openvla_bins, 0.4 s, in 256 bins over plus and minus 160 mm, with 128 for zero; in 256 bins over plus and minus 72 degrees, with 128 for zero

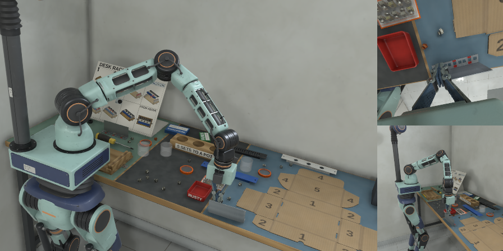R 104 300 1501, -9 89 45, 92 24 -29, 0. Base. Camera 962, 9 -89 -45

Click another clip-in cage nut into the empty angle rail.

127 137 133 128 128 128 1 128 128 128
